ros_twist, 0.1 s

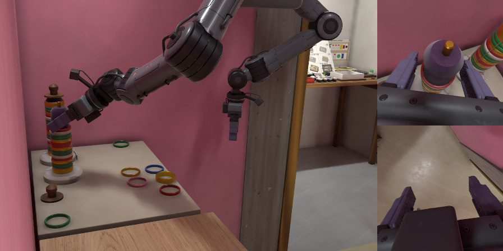R 80 -215 39, 0 0 -100, 0 -100 0, 94. L 557 226 169, 82 0 -58, 0 -100 0, 72. Base. Camera 28 1309 519, 14 -95 -29, -99 -16 3

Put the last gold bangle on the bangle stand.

right_twist: {linear: {x: 0.000, y: 0.000, z: 0.000}, angular: {x: 0.00, y: 0.00, z: 0.00}}
right_gripper: {position: 0.094}
left_twist: {linear: {x: -0.096, y: -0.006, z: -0.008}, angular: {x: 0.00, y: 0.00, z: 0.00}}
left_gripper: {position: 0.072}
cmd_vel: {linear: {x: 0.000, y: 0.000}, angular: {z: 0.00}}
